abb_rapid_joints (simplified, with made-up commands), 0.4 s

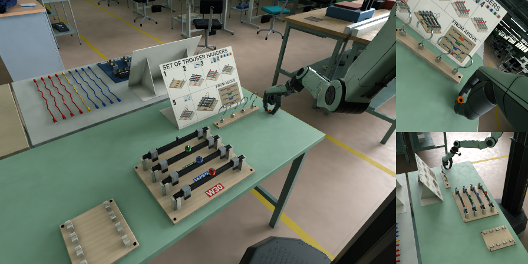R joints 60 18 62 30 -54 -54, 449 -443 20, 0 0 -100, 95 -31 0, 8, tips 19 37 149, 21 75 151, 8 52 89, -14 48 80. Torso joints 827. Base. Camera 177 621 709, 43 -64 -63, -82 -57 2
MoveAbsJ [59.9,18.0,61.8,29.6,-54.4,-53.8], v10, fine, tool0;
g_MoveTo 7.9;
Set_thumb [19.3,37.0,149.0];
Set_index [20.7,75.5,150.5];
Set_middle [8.4,52.4,89.4];
Set_ring [-13.5,48.4,79.7];
Set_torso [826.9];
Set_base [0.0,0.0,0.0];

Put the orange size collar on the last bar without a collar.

MoveAbsJ [59.9,17.9,61.9,29.6,-54.4,-53.8], v10, fine, tool0;
g_MoveTo 0.0;
Set_thumb [20.3,46.9,146.0];
Set_index [22.7,65.2,147.7];
Set_middle [8.4,51.4,85.4];
Set_ring [-13.5,48.4,75.7];
